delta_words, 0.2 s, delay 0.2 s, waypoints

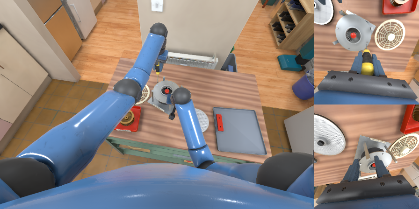R 88 703 405, -6 92 39, -99 -10 10, 45. L 5 611 582, -1 100 1, -94 -1 33, 27. Base. Head -1 61. Camera 873, 0 87 49, 100 0 0

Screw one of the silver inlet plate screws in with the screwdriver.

R right 1 down 59 near 10 tipaway 11 ccw 11 tipright 3 L right 9 down 1 near 2 tipaway 0 close 26 B500500500 E504497
